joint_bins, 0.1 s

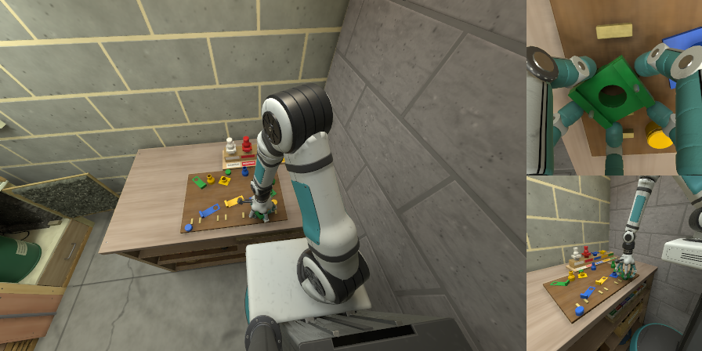R joints -23 33 135 1 12 81, 382 141 44, 0 0 -100, 53 -85 0, 64, tips 0 -39 147, 40 -13 146, 24 33 146, -23 32 147, -38 -12 147. Torso joints 760. Base. Head -7 54. Camera 14 179 876, 58 -7 -81, -12 -99 0

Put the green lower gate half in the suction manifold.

128 128 128 128 128 128 88 128 128 128 126 129 128 127 125 128 128 128 128 130 128 128 128 128 128 128 128 128
